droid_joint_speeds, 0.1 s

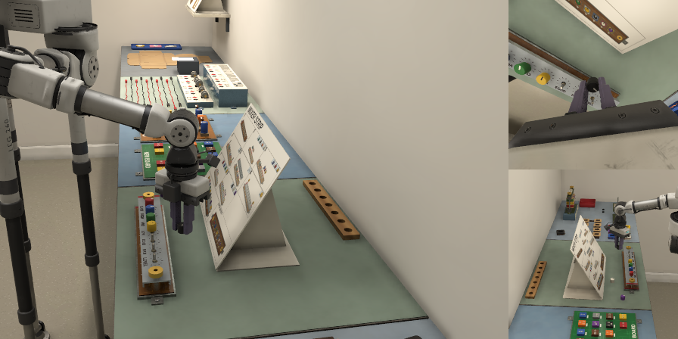R joints 80 101 -104 103 -82 75 -57, 672 -257 99, 0 0 -100, 97 -23 0, 21. Torso joints 674. Base. Camera 1119 -1194 670, -27 88 -39, 95 31 4

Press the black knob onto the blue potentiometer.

[0.16, -0.01, 0.05, 0.23, -0.10, 0.02, -1.37, 1.00, 0.000, 0.000, 0.000, 0.00]
